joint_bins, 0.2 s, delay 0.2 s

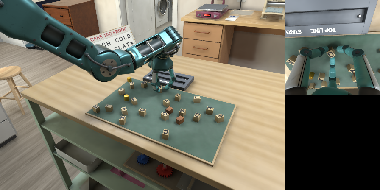R joints 22 37 62 39 -90 104, 580 -131 33, 0 0 -100, -55 -84 0, 29, tips 0 -22 152, 19 11 152, -20 12 152. Torso joints 733. Base. Camera -90 -481 494, 69 46 -55, 52 -85 -6

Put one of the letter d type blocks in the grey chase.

128 128 130 128 126 129 15 128 128 128 128 128 128 128 128 128 128 128 128 128
